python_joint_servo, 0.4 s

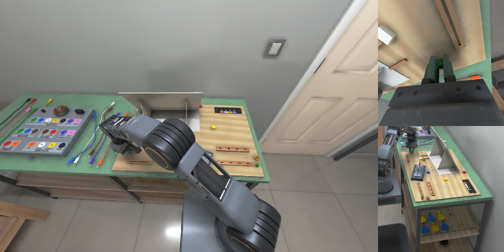R joints -58 50 71 -1 59 -12, 361 484 46, 1 -1 -100, -94 33 -1, 13. Torso joints 437. Base. Head 2 50. Camera 17 170 661, 64 2 -77, 4 -100 0
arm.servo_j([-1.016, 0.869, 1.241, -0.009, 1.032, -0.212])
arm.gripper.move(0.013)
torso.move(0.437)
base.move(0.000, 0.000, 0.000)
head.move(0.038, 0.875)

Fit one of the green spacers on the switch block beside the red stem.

arm.servo_j([-0.877, 0.569, 1.667, -0.011, 0.909, -0.348])
arm.gripper.move(0.000)
